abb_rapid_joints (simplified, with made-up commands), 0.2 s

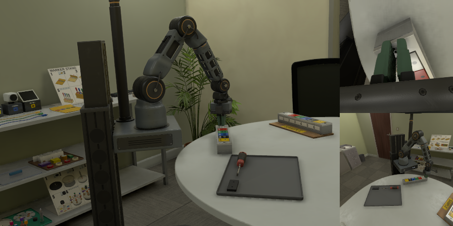R joints -23 30 122 0 28 142, 410 150 62, 1 0 -100, 88 -48 1, 7. Torso joints 463. Base. Camera 11 -1572 483, 8 98 -20, 99 -10 -7
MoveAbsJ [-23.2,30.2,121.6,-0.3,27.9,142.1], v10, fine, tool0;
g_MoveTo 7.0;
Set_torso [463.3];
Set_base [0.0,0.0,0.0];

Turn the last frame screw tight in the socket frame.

MoveAbsJ [-23.3,30.0,121.7,-0.7,27.8,142.5], v10, fine, tool0;
g_MoveTo 22.0;
